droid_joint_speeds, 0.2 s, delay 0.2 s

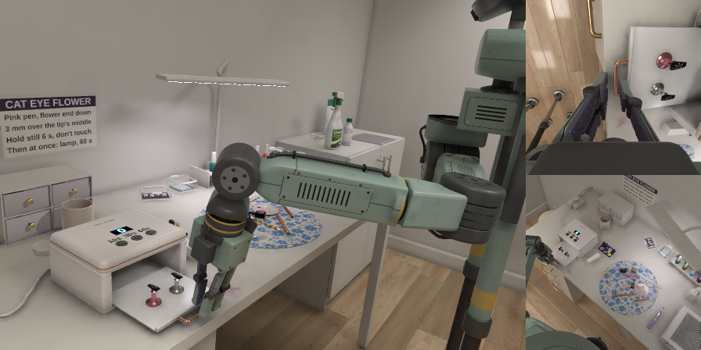R joints -101 91 84 77 -96 -86 -56, 557 525 49, 20 -4 -98, 96 -17 21, 16. Torso joints 577. Base. Camera 233 1060 458, 39 -88 -28, -90 -43 9

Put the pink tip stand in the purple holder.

[0.46, 0.19, -0.03, -0.61, -0.12, -0.39, 1.37, 0.78, 0.001, 0.000, 0.000, 0.00]
